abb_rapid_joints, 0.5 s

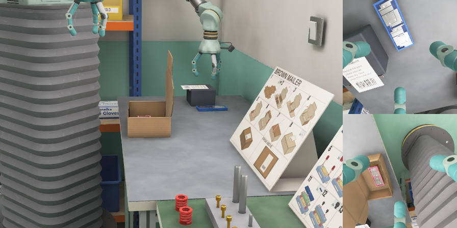R joints 104 34 -98 123 -112 101 57, 397 -120 1130, 0 0 -100, -100 1 0, 86, tips 0 -51 147, 44 25 147, -44 26 147. L joints 89 69 -123 85 -105 66 -38, 429 515 907, -1 0 -100, 81 -59 0, 85, tips 0 51 147, 43 -25 147, -44 -25 147. Torso joints 496. Base. Camera 1532 -1159 1288, -59 76 -27, 79 62 2
T_ROB_R: MoveAbsJ [104.0,34.2,-98.0,123.4,-111.9,100.6,57.3], vmax, fine, tool0;
T_ROB_R: g_MoveTo 86.0;
T_ROB_R: Set_thumb [0.0,-51.0,146.6];
T_ROB_R: Set_index [44.1,25.4,146.7];
T_ROB_R: Set_middle [-44.2,25.7,147.0];
T_ROB_L: MoveAbsJ [88.7,68.7,-122.9,85.1,-104.9,65.8,-38.5], vmax, fine, tool0;
T_ROB_L: g_MoveTo 84.8;
T_ROB_L: Set_thumb [0.0,50.6,146.7];
T_ROB_L: Set_index [43.2,-25.3,146.6];
T_ROB_L: Set_middle [-43.8,-25.1,146.6];
Set_torso [495.9];
Set_base [0.0,0.0,0.0];

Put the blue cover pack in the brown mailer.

T_ROB_R: MoveAbsJ [104.0,34.2,-98.0,123.5,-111.9,100.6,57.3], vmax, fine, tool0;
T_ROB_R: Set_index [43.7,25.4,146.7];
T_ROB_R: Set_middle [-44.1,25.6,147.1];
T_ROB_L: MoveAbsJ [73.3,61.5,-119.4,69.0,-95.0,53.5,-49.6], vmax, fine, tool0;
T_ROB_L: g_MoveTo 85.1;
T_ROB_L: Set_thumb [0.0,50.8,146.7];
T_ROB_L: Set_index [43.5,-25.5,146.6];
T_ROB_L: Set_middle [-44.0,-25.3,146.6];
Set_base [0.1,0.0,0.0];
